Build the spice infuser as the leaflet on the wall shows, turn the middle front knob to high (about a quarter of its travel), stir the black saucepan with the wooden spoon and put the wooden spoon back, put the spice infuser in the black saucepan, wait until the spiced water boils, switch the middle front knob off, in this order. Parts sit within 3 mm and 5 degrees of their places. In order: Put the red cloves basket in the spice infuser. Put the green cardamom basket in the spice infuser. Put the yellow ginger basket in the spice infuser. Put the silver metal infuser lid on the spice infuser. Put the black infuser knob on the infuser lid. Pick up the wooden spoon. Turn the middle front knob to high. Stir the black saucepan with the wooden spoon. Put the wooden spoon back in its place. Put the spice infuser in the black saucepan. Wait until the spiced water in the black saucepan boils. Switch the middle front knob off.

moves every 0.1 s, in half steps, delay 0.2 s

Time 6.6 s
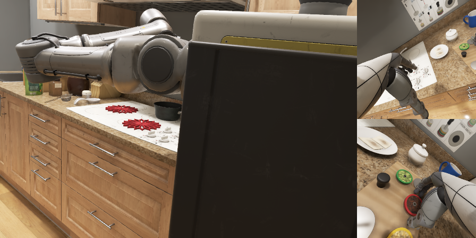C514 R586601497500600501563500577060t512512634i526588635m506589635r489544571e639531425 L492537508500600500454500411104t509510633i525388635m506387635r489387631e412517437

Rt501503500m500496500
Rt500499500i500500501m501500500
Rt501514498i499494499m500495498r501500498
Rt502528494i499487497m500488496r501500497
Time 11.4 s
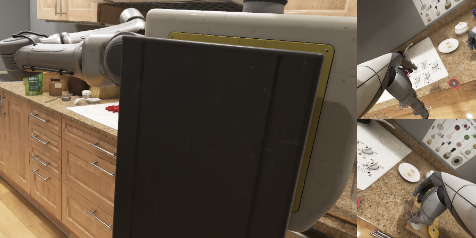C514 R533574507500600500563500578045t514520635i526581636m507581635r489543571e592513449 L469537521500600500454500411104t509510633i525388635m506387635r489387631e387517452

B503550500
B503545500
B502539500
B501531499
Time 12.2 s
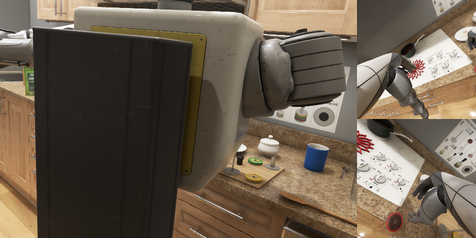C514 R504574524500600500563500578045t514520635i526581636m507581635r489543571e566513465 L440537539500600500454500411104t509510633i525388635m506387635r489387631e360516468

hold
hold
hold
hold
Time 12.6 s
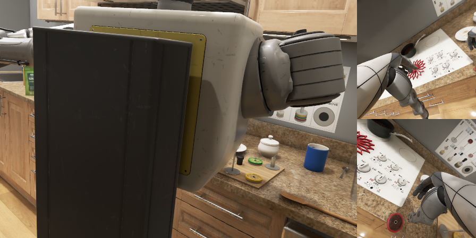C514 R505574524500600500563500578045t514520635i526581636m507581635r489543571e566513465 L441536538500600500454500411104t509510633i525388635m506387635r489387631e360517468

hold
hold
R502506493500490500500t500499499i500501500m500501500
R496516491500478500500t499496499i500504500m500505500
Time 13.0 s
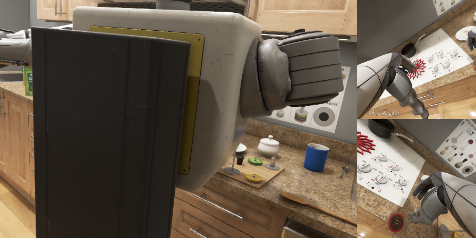C514 R504574524500600500563500578045t514520635i526581636m507581635r489543571e566513465 L440537539500600500454500411104t509510633i525388635m506387635r489387631e360517468

R496524489500470500500t499492500i500508500m500508500
R497528486501466502500t498490500i500510500m500510500
R497530486501462502500
R496530484501462502500
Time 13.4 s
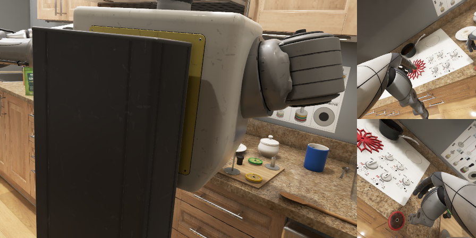C514 R503578523501600500549500587057t513515634i526587636m507587635r489543571e571515463 L440537539500600500454500411104t509510633i525388635m506387635r489387631e360517468

R496532484500462500500
R496530484500462500500e530522489
R497530486501462502500e529528487
R498528488501464502500
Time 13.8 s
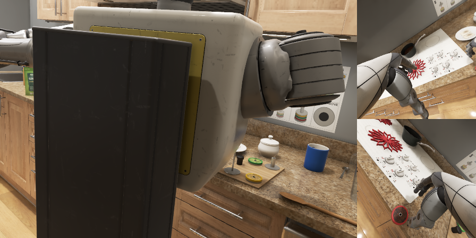C514 R502585520501600500522500598067t512509634i526592636m507592635r489543571e577518461 L441537539500600500454500411104t509510633i525388635m506387635r489387631e360517468

R498522490501472502500
R498516490501482502500
R500506494501490502500
hold
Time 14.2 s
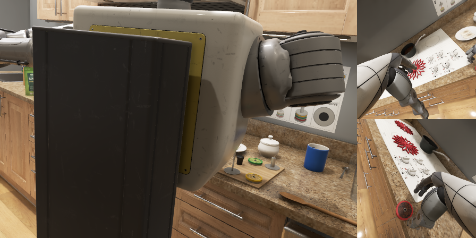C514 R502591519500600500499500600067t512509634i526592636m507592635r489543571e582522459 L441537539500600500454500411104t509510633i525388635m506387635r489387631e360517468

R501498497
hold
R501502497
R501520497
R499538496
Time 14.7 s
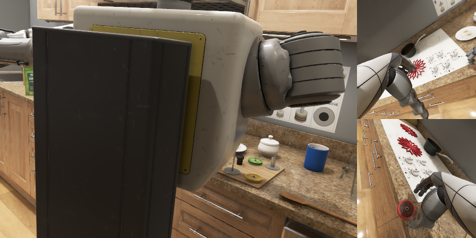C514 R501592518500600500496500600067t512509634i526592636m507592635r489543571e582522459 L441537539500600500454500411104t509510633i525388635m506387635r489387631e360517468

R499540496
R499532498500500500500
R501526497
R500524496
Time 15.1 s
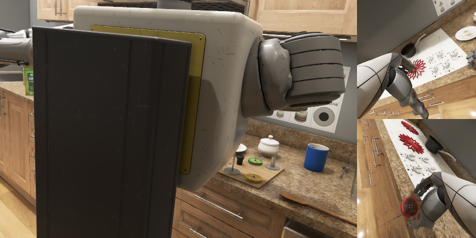C514 R501599518500600500496500600067t512509634i526592636m507592635r489543571e581527459 L441537539500600500454500411104t509510633i525388635m506387635r489387631e360517468

R500514496
R501504497
hold
Rt500503500i500499500m500499501
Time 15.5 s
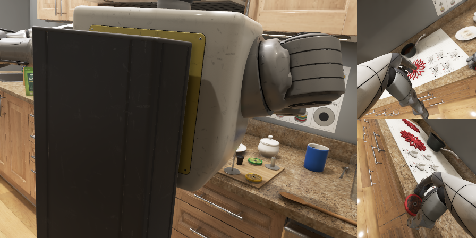C514 R501603518500600500496500600067t512509634i526592636m507592635r489543571e580528458 L441537539500600500454500411104t509510633i525388635m506387635r489387631e360516468

Rt501506500i500495500m500495500
Rt501506500i500492500m500492500
Rt501505500i500495500m500490500
Rt501504500i500495500m500495500
Rt501504500i499495500m500496500
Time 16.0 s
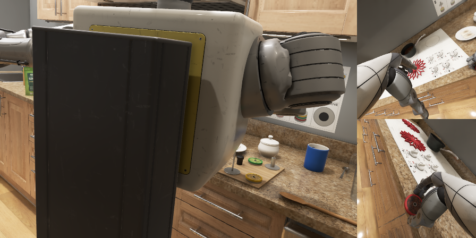C514 R501603519500600501496499600057t513515634i526588636m507587635r489543571e580528458 L441537539500600500454500411104t509510633i525388635m506387635r489387631e360517468

Rt500499500m499500500
Rt500505500m500497500
Rt501520497i499491499m500490498r500501498
Rt503534491i499484497m500484495r500500497
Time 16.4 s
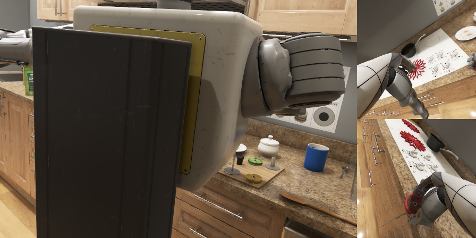C514 R501603518500600501496499600052t513516634i526585636m507584635r489543571e580528458 L441537539500600500454500411104t509510633i525388635m506387635r489387631e360517468

Rt502532491i499484497m499483495r500500497
Rt502528493m499482495r500500497
Rt501523495i499486498m499485497r500500497
Rt500519496i499489498m500488497r500500497
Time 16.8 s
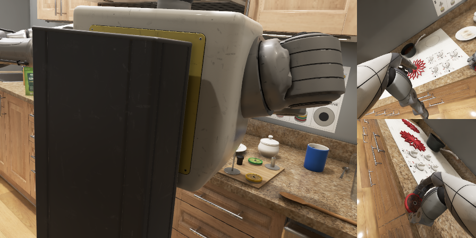C514 R501603519500600501496499600047t514521634i526584635m507583635r489543568e580528458 L441537539500600500454500411104t509510633i525388635m506387635r489387631e360517468

Rt500515497i499491499m500490498r500500497
R500496496t499509499i499494500m500493499r500501497
R500470496t499508499i500496500m500494499r500501497
R501438497t499509499
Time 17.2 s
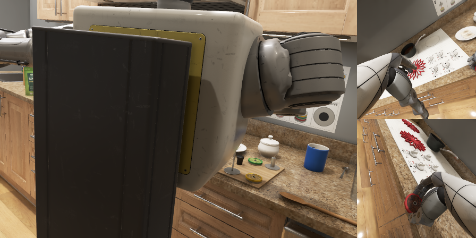C514 R501603518500600501496499600048t513519634i526583635m507583635r489544564e580528458 L441537539500600500454500411104t509510633i525388635m506387635r489387631e360517468

R504410499t499509499r500501498e509454507
R507396495500502500500t499510499e513446506
R527396486498508501500t499510499r500501499e523444500
R550410474497514499500t499511499m500494499r500501499
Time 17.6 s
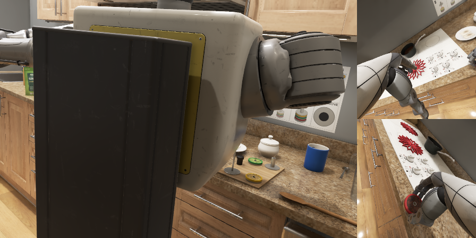C514 R501589518500600500496500600049t513518634i526583636m507582635r489545561e583519459 L440537539500600500454500411104t509510633i525388635m506387635r489387631e360517468

R576440463499520498500t499510499
R594470454500524500500t499510499
R603488450498528501500t499510498
R605496449497530499500t499509499
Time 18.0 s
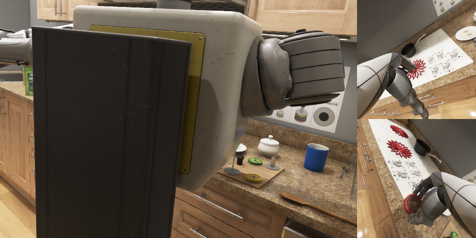C514 R513573513500600501508499600049t513518634i526583636m507582635r489546560e596510455 L440537539500600500454500411104t509510633i525388635m506387635r489387631e360517468

R605500449497528497500t499509499e570498454
R603500450497528499500t499510498e566504449
R601502451497528499500t499511498
R597504452497528499500t499511498
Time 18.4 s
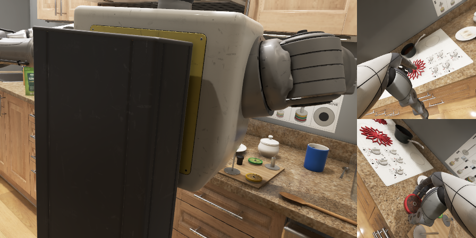C514 R536573502500600500528500596049t513518634i526583636m507582635r489546560e611509444 L441537539500600500454500411104t509510633i525388635m506387635r489387631e360517468

R579506461497522499500t499512498i499496499m500493498
R556508472499516498500t499512498
R530506484t499512498
Rt499514498i499495499m500492498
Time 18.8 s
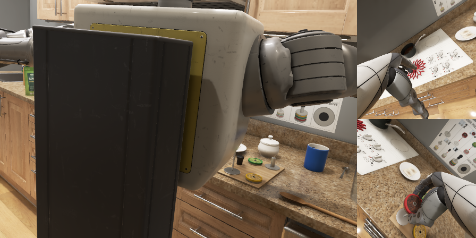C514 R554573494499600500544501590048t513518634i526583635m507582635r489546560e622508434 L441537539500600500454500411104t509510633i525388635m506387635r489387631e360517468

R501500497t499515498i499494500
Rt499515498
Rt499515498
Rt499514498
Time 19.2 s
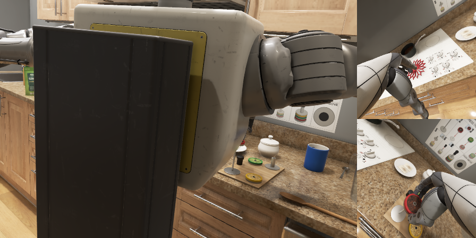C514 R556574493500600499546500589048t513518634i526583636m507582635r489546560e622508434 L440537539500600500454500411104t509510633i525388635m506387635r489387631e360517468

R501502497t499512498i500495499m500493498
R501510497t499511498i500496499
R499518496t498511498
R500520496t498511499m499494499
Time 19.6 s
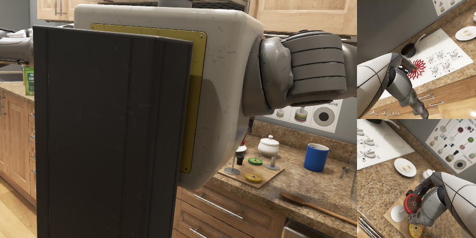C514 R556575493500600499546500589048t513518634i526583636m507582635r489546560e622509434 L441537539500600500454500411104t509510633i525388635m506387635r489387631e360516468

R501528497t499514498m499493499
R501542497t499515498i499495500
R500554496t499515498m500492498
R501562497t498514498
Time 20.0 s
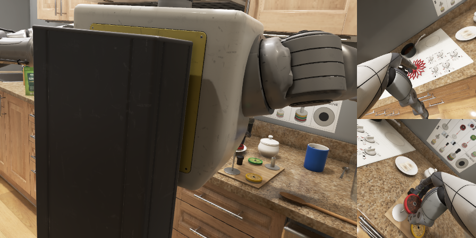C514 R556581493500600499546500589048t513518634i526583635m507582636r489546560e622513434 L441537539500600500454500411104t509510633i525388635m506387635r489387631e360516468

R501560497t498512498i500495499
R500552496t498511498m500493498
R500540496t498510498i500496499m500494498
R501530497t498510499
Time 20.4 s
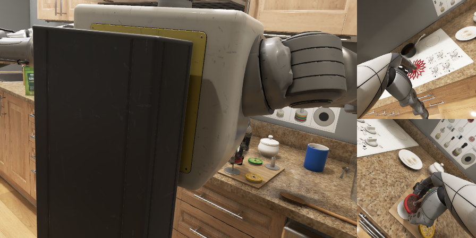C514 R556594493500600499546501589048t513518634i526583636m507582635r489546560e620520434 L441537539500600500454500411104t509510633i525388635m506387635r489387631e360516468

R501518497t499505500i500498500m500497500
Rt500501500i500500501m500500501
R500500496t500500499i500501500m500501500
Rt500499500
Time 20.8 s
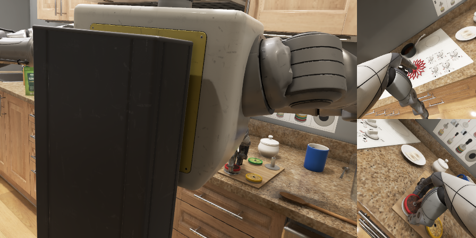C514 R556600493500600499546501589050t513517634i526583635m507582636r489546560e620523434 L441537539500600500454500411104t509510633i525388635m506387635r489387631e360516468

Ri500501499m500501499
Rt500499500i500502500m500501500
Rt499496500i500505500m500505500r500500501
Rt499495500i500505500m500506500r500498505
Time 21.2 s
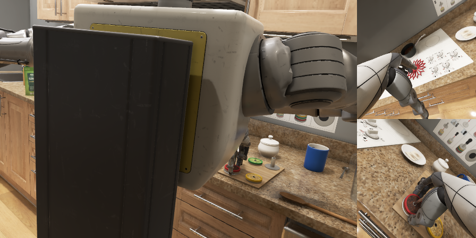C514 R556600493500600499546500589053t513516634i526585635m507584635r489546560e620523434 L441537539500600500454500411104t509510633i525388635m506387635r489387631e360516468

Rt499497500r500499506
Ri499502500r500499506
Rr500499506
hold
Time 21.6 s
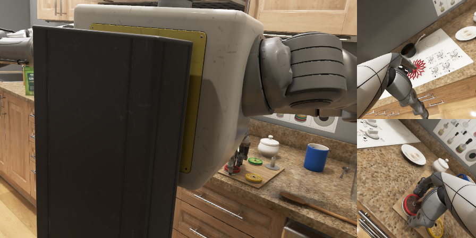C514 R556600493500600499546500589062t512512634i526590635m507590635r489545565e620523434 L441537539500600500454500411104t509510633i525388635m506387635r489387631e360516468

Rr500499503
hold
hold
R501472497t500497500i500502500m500503500
R501442497
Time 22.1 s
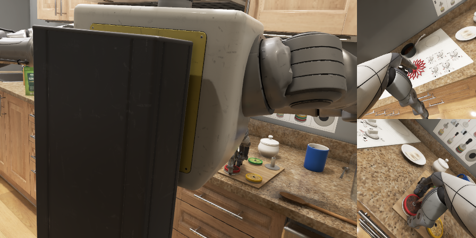C514 R556600493500600499546500589063t512512634i525590635m507590635r489543571e620523434 L441537539500600500454500411104t509510633i525388635m506387635r489387631e360516468

R499414498m500502500e506454504
R502402499e505448502
R512404508
R526418522
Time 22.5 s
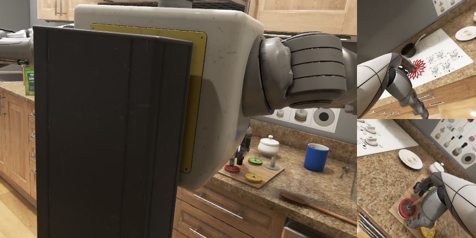C514 R556586493500600500546500589067t512509634i525592635m507593635r489543571e622514434 L441537539500600500454500411104t509510633i525388635m506387635r489387631e360517468

R549452543
R570482561
R580496570
R581500572
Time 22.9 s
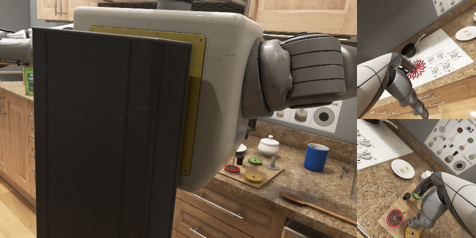C514 R563573500500600499546501589067t512509634i525592635m507593635r489543571e625506431 L440537539500600500454500411104t509510633i525388635m506387635r489387631e360517468

R578506569
R571516563 L499498496
R545548539
R518578513
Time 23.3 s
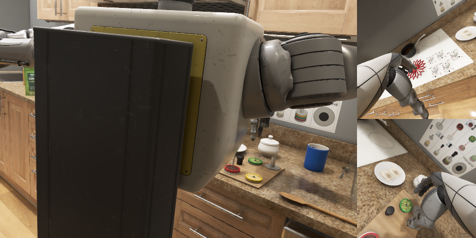C514 R580573516500600498546501589067t512509634i525592635m507593635r489543571e626507429 L441537539500600500454500411104t509510633i525388635m506387635r489387631e360517468

R504576499
R500554496
R500528496
R500510496
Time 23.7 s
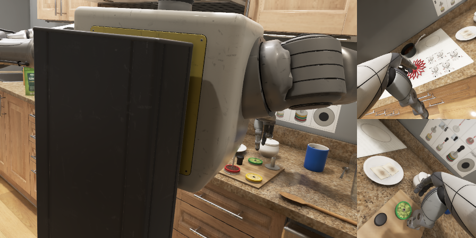C514 R584587519500600499546501589068t512509634i525592635m507593635r489543571e625515430 L441537539500600500454500411104t509510633i525388635m506387635r489387631e360517468

hold
hold
R499520498
R500538500503500501500
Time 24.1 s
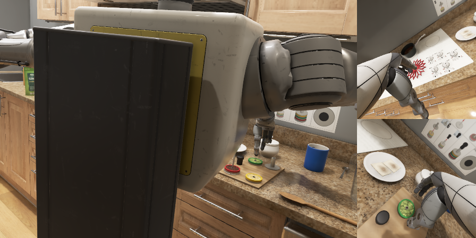C514 R584590519500600499546501589068t512509634i525592635m507593635r489543571e625516430 L440537539500600500454500411104t509510633i525388635m506387635r489387631e360517468

R500540500
R499534498
R499528496
R501524497
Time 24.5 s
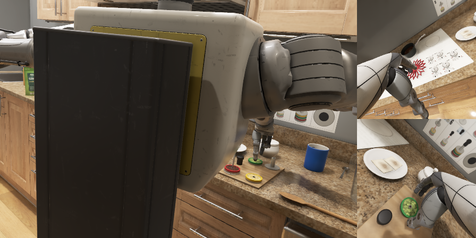C514 R584597520500600500546500589068t512509634i525592635m507593635r489543571e624521430 L441537539500600500454500411104t509510633i525388635m506387635r489387631e360517468

R501514497
hold
hold
Rt500502500i500498500m500498500
